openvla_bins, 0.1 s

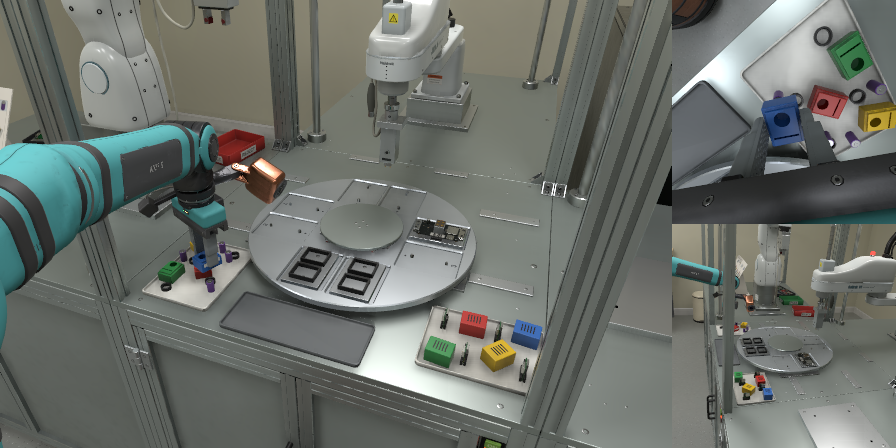R -248 59 948, -1 84 54, -70 -39 59, 33. Base. Camera 647, 0 -84 -54

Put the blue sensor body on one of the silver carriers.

144 128 128 129 150 142 51 128 128 128
